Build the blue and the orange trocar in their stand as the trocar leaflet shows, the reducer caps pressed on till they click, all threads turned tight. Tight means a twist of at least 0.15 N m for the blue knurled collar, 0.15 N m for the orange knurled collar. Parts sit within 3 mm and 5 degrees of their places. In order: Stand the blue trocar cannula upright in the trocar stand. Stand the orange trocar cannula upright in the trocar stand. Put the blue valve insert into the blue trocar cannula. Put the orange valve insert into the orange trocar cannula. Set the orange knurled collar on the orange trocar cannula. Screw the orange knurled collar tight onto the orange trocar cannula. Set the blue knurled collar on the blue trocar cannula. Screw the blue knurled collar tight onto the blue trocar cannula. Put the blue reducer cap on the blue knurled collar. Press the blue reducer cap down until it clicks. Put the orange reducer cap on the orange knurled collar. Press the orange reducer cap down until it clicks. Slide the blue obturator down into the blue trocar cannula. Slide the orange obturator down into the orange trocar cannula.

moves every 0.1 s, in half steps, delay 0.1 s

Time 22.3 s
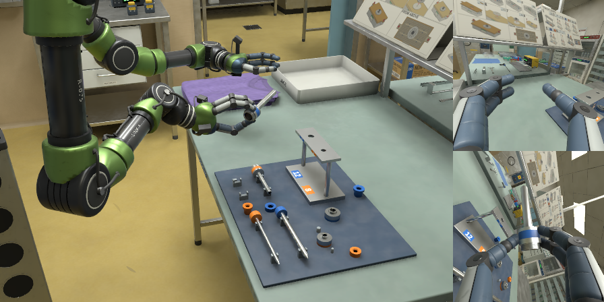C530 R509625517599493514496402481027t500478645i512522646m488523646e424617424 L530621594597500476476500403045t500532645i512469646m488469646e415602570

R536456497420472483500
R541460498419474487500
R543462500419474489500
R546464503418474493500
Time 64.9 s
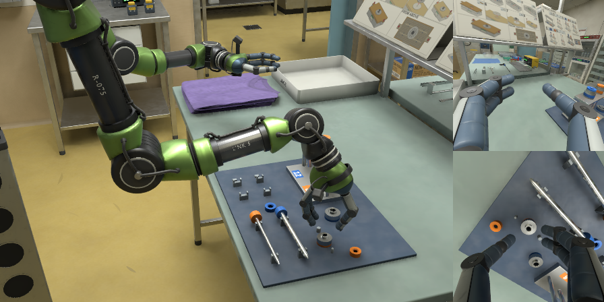C530 R549664455500600500411500546042t500470645i512529647m488529647e449616446 L530621594597500476476500403045t500532645i512469646m488469646e415602570

hold
R498512500
R500528500
R500542500
R500544498
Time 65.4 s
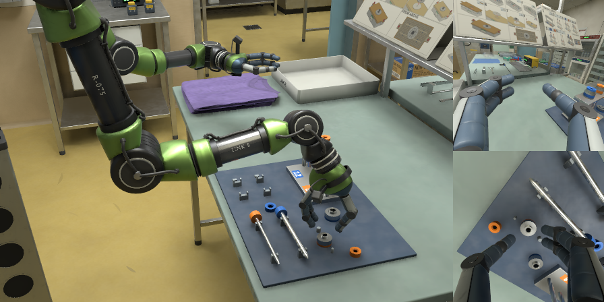C530 R549666455500600500411500546042t500470645i512529647m488529647e449616446 L530621594597500476476500403045t500532645i512469646m488469646e415603570

R498540499501498498500
R498532499t500504500i500495500m500496500
R498522499i500494500m500495500
R498514499t500505500m500495500
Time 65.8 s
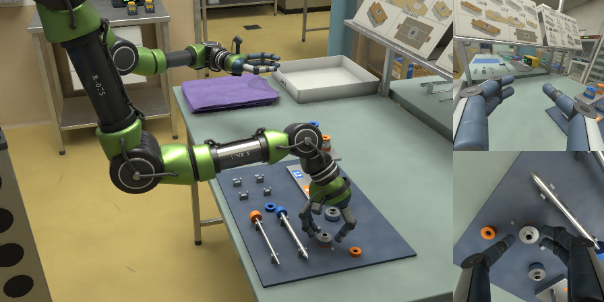C530 R549673455500600500411500545038t500472645i512527647m488527647e448617445 L530621594597500476476500403045t500532645i512469646m488469646e415603570

Rt500504500i500494500m500495500
Rt500504500i500494500m500495500
Rt500504500i500494500m500495500
Rt500499500i500499499m500495500
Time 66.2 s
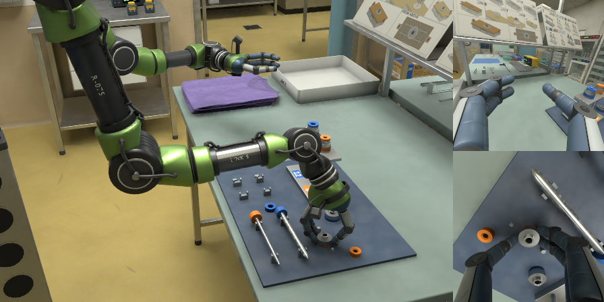C530 R549675455500600500411500545028t500476645i512521647m488522647e448617445 L530621594597500476476500403045t500532645i512469646m488469646e415602570

Rt500504499i500495498m500497499
Rt500513495i500489496m500491497
R498490500t500518494i500487496m500490496
R498470500t500516494m500490496
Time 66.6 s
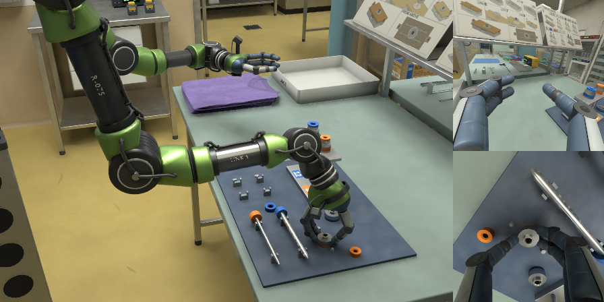C530 R549675455500600500411500545026t500477645i512520647m488519646e448617445 L530621594597500476476500403045t500532645i512469646m488469646e415602570

R499442506500496500500t500515495i500487496
R502414518500488500500m500489496
R504394542500478502500
R508382568500468502500
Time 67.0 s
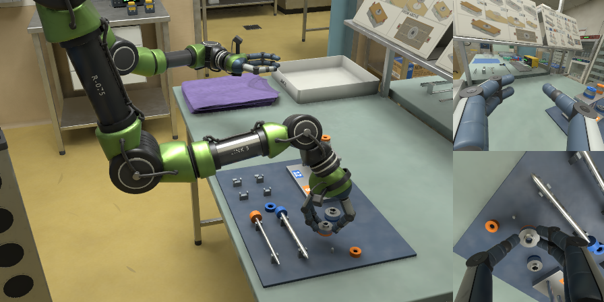C530 R550663458500600500408500540025t500478644i512520647m488520646e449616446 L530621594597500476476500403045t500532645i512469646m488469646e415602570

R512378590501462504500
R515380601501458504500t500516494i500484495m500487496
R515384610501456504500t500515495i500485495m500488496
R514390616501454504500t500514495i500486495m500489496
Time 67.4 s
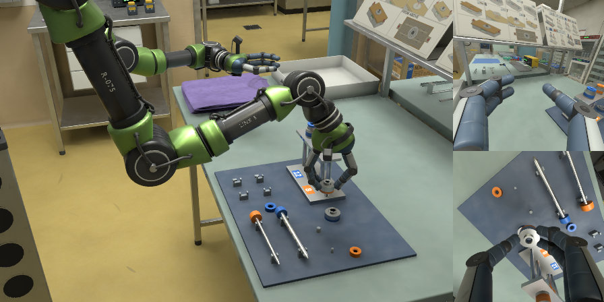C530 R552645472499600500402499521024t500478644i512520647m488519646e455615449 L530621594597500476476500403045t500532645i512469646m488469646e415602570

R515396622501454504500
R516404626501456504500
R515424622503458503500
R515454610502464501500
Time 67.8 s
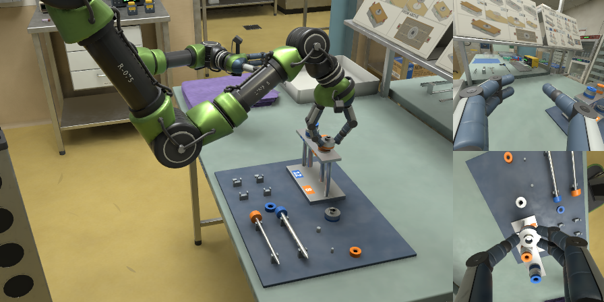C530 R554628492496600500400496495025t500478644i512520647m488519646e466610458 L530621594597500476476500403045t500532645i512469646m488469646e415603570

R510486582502472501500
R506512548502482501500
R500522518t500515495
R499524502502496500500t500514495
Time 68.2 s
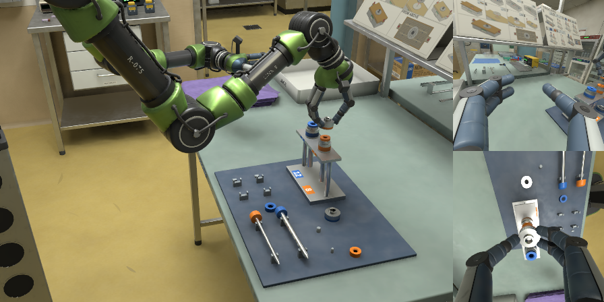C530 R556626506495600500402495479025t500478644i512520647m488519646e472605464 L530622594597500476476500403045t500532645i512469646m488469646e415603570

R498522499
R498520499
R498516499
hold
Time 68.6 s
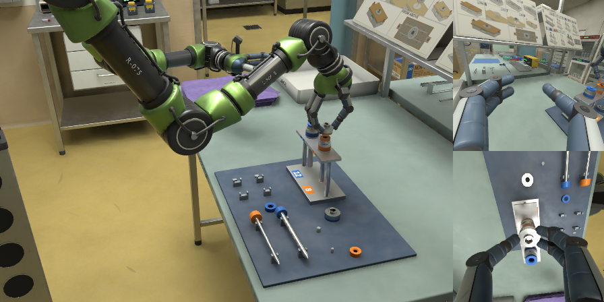C530 R556630506495600500403496478025t500478644i512520647m488519646e471606464 L530621594597500476476500403045t500532645i512469646m488469646e415603570

hold
hold
R498498499
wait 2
R498500500498500499500
R498502500494500493500
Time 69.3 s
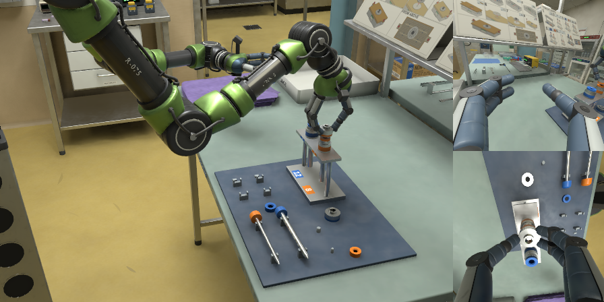C530 R556631506496600500403496478025t500478644i512520647m488519646e471607463 L530621594597500476476500403045t500532645i512469646m488469646e415603570

R496506501494500491500
R496508499
R498508499
R500508498
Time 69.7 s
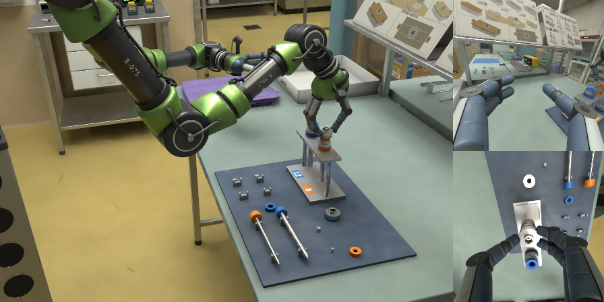C530 R556632506499600497402499478025t500478644i512520647m488519646e469607464 L530621594597500476476500403045t500532645i512469646m488469646e415603570

R500510498
R500510498
R498510499
R498510499
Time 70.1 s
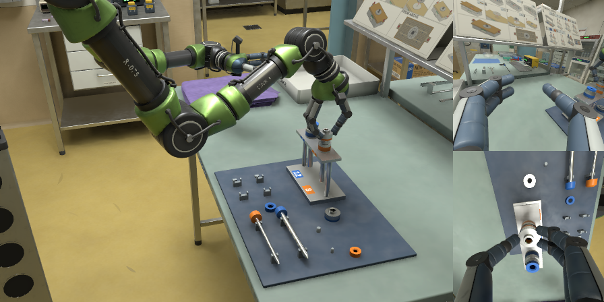C530 R556634506499600497402499478025t500478644i512520647m488519646e468608463 L530621594597500476476500403045t500532645i512469646m488469646e415603570

R498508499
hold
hold
hold
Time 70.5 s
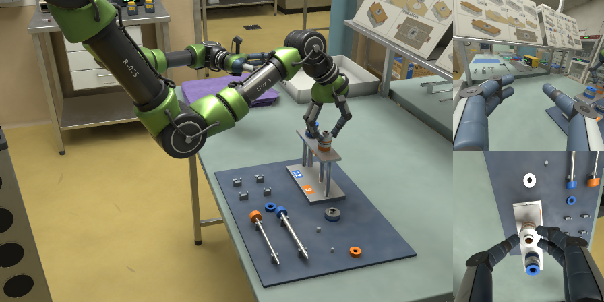C530 R556635506499600497402499478025t500478644i512520647m488519646e468608463 L530621594597500476476500403045t500532645i512469646m488469646e415603570

R498502499500508500500 L496494476500498500500t500499500i500501500m500501500
R498504499500520500500 L494494450500494500500t500494499i500504500m500504500
R498504499500546500500 L490500408500492500500t500498500i500501500m500501500
R497504497500572500500t500516495i500484495m500487496 L487510380500488500500t500494499i500505500m500505500
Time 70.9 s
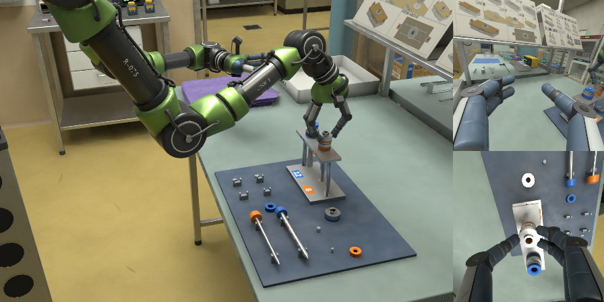C530 R556635506499600497401499488025t500478644i512520647m488519646e468608464 L530621587598500478478500402040t500528645i512471646m488471646e411607565

R499502496500596500500t500518493i500483494m500486495 L488520357500488500500t500501500i500500501m500500501
R499502496500608500500t500520492i500481493m500484494 L488528351500486498500
R500502498500612500500 L490532348500486498500t500503501i500499500m500499500
R500502498500610500500 L490534348500486498500
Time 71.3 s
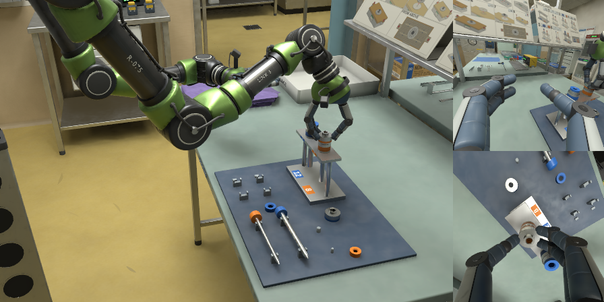C530 R556635506498600499407498536024t500478644i512520647m488519646e471605467 L529625566599500485485500401040t500528645i512472647m488472647e402613553

R500502498500598500500 L492534350500486500500
R498500499498580500500 L494536349500486500500
R498494499498550500500 L498538350500486500500
R498486499498526500500 L502538349500486500500
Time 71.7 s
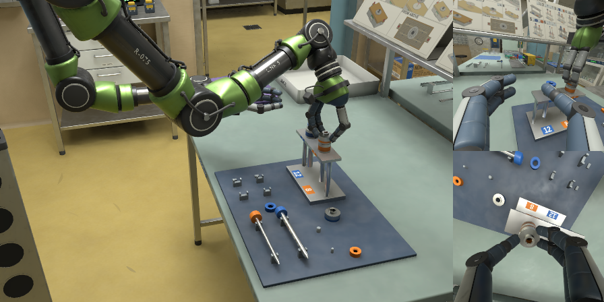C530 R556635506497600500441499581024t500478644i512520647m488519646e477600473 L528632538600500495495500400041t500530646i512472646m488472646e390617540

R498478500t500517494i500483494m500486495 L509538352500486500500
R498470500t500513496i500486495m500489496 L514538355500486500500
R498470500 L528536370500488500500
R498474499 L539530392500490500500
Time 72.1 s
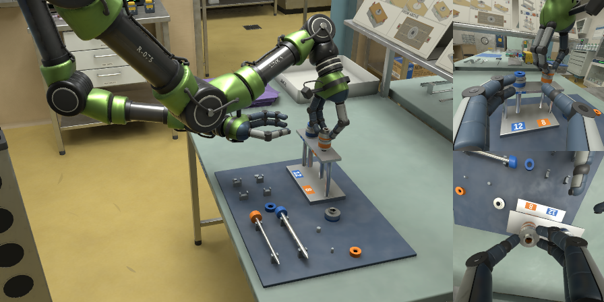C530 R556632506497600499445499583024t500478644i512520647m488519646e478599474 L531637516600500503503500400041t500530646i512472646m488472646e389617537

R498482500m500490497 L549520430
Rt500516495i500485495m500488496 L547510466500496500500
R498494500t500518493i500483494m500486495 L533502492
Rt500521492i500481493m500484494 L515498501
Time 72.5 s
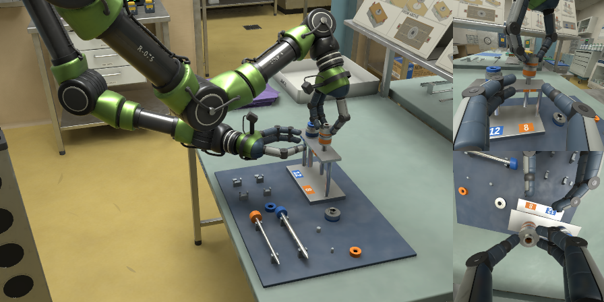C530 R556630506497600500445499583024t500478644i512520647m488519646e479598474 L539641505600500507507500400041t500530646i512472646m488472646e399615533

hold
Rt500520492
hold
hold
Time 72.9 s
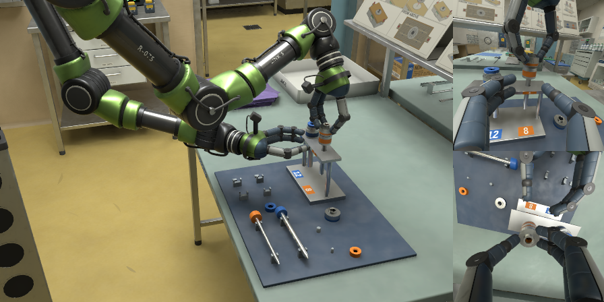C530 R556630506497600499445499583024t500478644i512520647m488519646e479598474 L540641505600500507507500400041t500530646i512472646m488472646e402614532

hold
hold
R496498501 L497500505
hold
hold
